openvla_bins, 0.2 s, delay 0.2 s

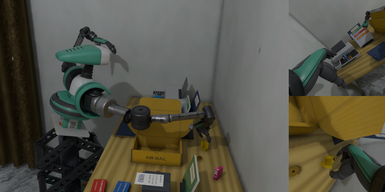R 332 231 1442, 37 84 39, -37 -25 89, 39, tips 15 10 124, 15 84 125, 6 44 74, -10 41 66, -22 39 60. L -268 -295 1867, 27 92 27, -95 21 24, 96, tips 15 12 123, 21 -106 124, 4 -106 125, -13 -107 122, -28 -104 102. Base. Camera 1534, 3 -94 -33

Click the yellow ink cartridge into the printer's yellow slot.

128 131 129 128 128 128 104 128 128 128 128 128 128 128 128 128 128 128 128 128 128 128 128 128 128 128 128 128 255 128 128 128 128 128 128 128 128 128 128 128 128 128 128 128 128 128 128
